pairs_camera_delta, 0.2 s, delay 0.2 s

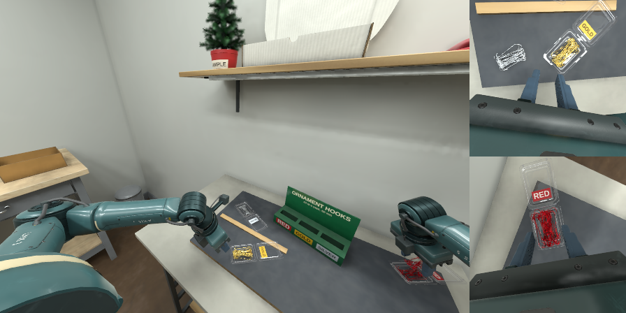R 536 311 463, 38 84 38, 2 40 -92, 47. L -40 279 503, 29 75 60, 63 32 -71, 28. Base. Camera 549, 0 -91 -41

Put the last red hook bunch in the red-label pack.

R: position x=-1 y=+4 z=+2 rotation rx=+0.1 ry=+0.5 rz=+0.2 grip=-4 | L: position x=+0 y=+0 z=+0 | base forward=+0 left=+0 turn_left=+0.0
